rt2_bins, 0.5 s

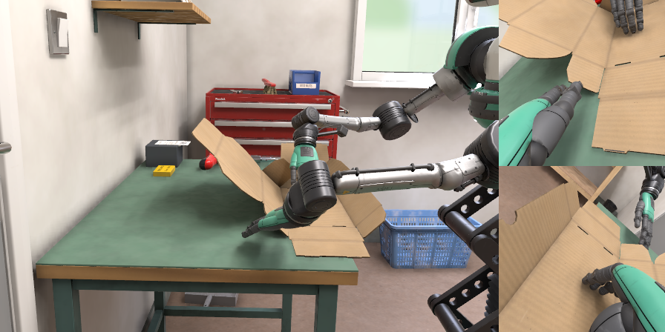R 526 -20 795, 2 3 -100, -2 100 2, 96, tips 15 -13 122, 21 106 124, 5 106 125, -13 107 122, -28 105 102. L 583 340 784, -10 -20 -97, -58 81 -11, 30, tips 56 -104 74, 27 -143 97, 4 -153 102, -17 -145 97, -40 -123 85. Base. Camera 624 1189 1152, 5 -97 -22, -100 -6 2

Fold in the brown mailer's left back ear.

0 128 128 128 128 128 128 0 127 131 128 128 128 128 128 128 129 128 128 128 128 128 128 140 107 127 128 128 128 177 128 128 128 128 128 128 128 128 128 128 128 128 128 128 128 128 128 128
